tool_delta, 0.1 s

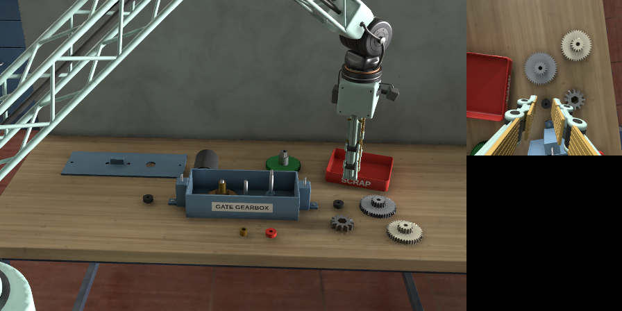R 298 760 1271, 2 100 1, -33 1 -95, 31. Base. Camera 884, 0 50 87, 100 -1 0

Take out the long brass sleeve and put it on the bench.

R447516485498498502500 B500500500
